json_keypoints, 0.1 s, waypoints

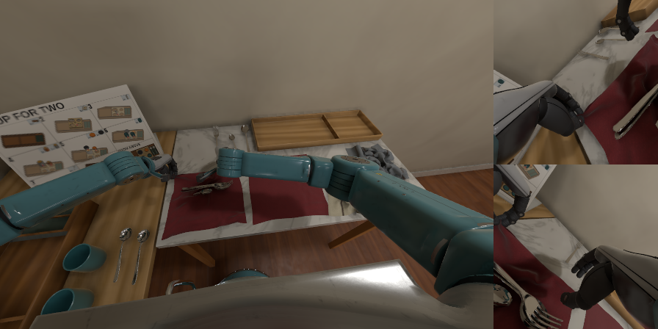R 512 30 903, 14 3 -99, 98 11 14, 44, tips 15 18 124, 21 76 125, 4 77 125. L 514 228 872, 0 -6 -100, -99 13 -1, 0, tips 16 -42 121, 21 -56 123, 4 -57 124. Base. Camera 127 -9 1402, 60 -8 -79, -13 -99 0
{"right": {"points": [494.9, 26.2, 1021.5, 480.1, 26.1, 898.2, 543.0, 33.1, 907.2], "thumb": [15.0, 17.6, 123.9], "index": [21.1, 76.4, 125.2], "middle": [4.2, 76.7, 125.1]}, "left": {"points": [513.5, 235.6, 991.7, 503.8, 229.7, 871.8, 523.6, 227.2, 872.0], "thumb": [15.9, -41.8, 121.4], "index": [21.3, -55.8, 123.4], "middle": [3.9, -56.9, 123.7]}, "base": [0.0, 0.0, 0.000]}

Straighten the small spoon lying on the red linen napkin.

{"right": {"points": [486.2, 36.9, 1022.4, 472.8, 37.4, 898.5, 538.6, 45.9, 909.7], "thumb": [15.6, 16.1, 123.9], "index": [21.0, 78.7, 125.2], "middle": [4.3, 77.8, 125.1]}, "left": {"points": [512.7, 236.5, 992.7, 503.5, 230.1, 872.8, 523.7, 227.3, 873.1], "thumb": [16.2, -44.2, 120.6], "index": [21.1, -53.3, 122.5], "middle": [3.9, -57.4, 123.7]}, "base": [-0.2, 0.1, 0.000]}
